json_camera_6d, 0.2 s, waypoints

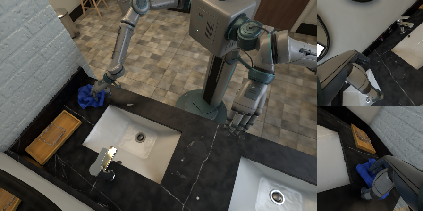R -334 -49 1011, -10 55 83, -94 22 -25, 55, tips 15 12 121, 21 82 123, 4 82 123, -12 83 119, -28 84 106. L 248 28 561, 9 50 86, 50 -77 40, 93, tips 15 10 122, 21 -103 119, 4 -105 123, -13 -106 119, -28 -102 98. Camera 1643, -9 -50 -86
{"right": {"position": [-0.334, -0.049, 1.011], "rotation": [0.319, 0.808, -0.496, -0.943, 0.218, -0.252], "gripper": 0.055, "thumb": [0.015, 0.012, 0.121], "index": [0.021, 0.082, 0.123], "middle": [0.004, 0.082, 0.123], "ring": [-0.012, 0.083, 0.119], "little": [-0.028, 0.084, 0.106]}, "left": {"position": [0.248, 0.028, 0.561], "rotation": [-0.864, -0.390, 0.318, 0.495, -0.773, 0.397], "gripper": 0.093, "thumb": [0.015, 0.010, 0.122], "index": [0.021, -0.103, 0.119], "middle": [0.004, -0.105, 0.123], "ring": [-0.013, -0.106, 0.119], "little": [-0.028, -0.102, 0.098]}}

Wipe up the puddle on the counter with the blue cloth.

{"right": {"position": [-0.335, -0.044, 1.019], "rotation": [0.322, 0.806, -0.496, -0.942, 0.218, -0.256], "gripper": 0.055, "thumb": [0.015, 0.012, 0.121], "index": [0.021, 0.082, 0.122], "middle": [0.004, 0.083, 0.123], "ring": [-0.012, 0.083, 0.119], "little": [-0.028, 0.085, 0.106]}, "left": {"position": [0.248, 0.027, 0.561], "rotation": [-0.864, -0.390, 0.318, 0.495, -0.773, 0.397], "gripper": 0.093, "thumb": [0.015, 0.010, 0.122], "index": [0.021, -0.103, 0.119], "middle": [0.004, -0.105, 0.123], "ring": [-0.013, -0.106, 0.119], "little": [-0.028, -0.102, 0.098]}}
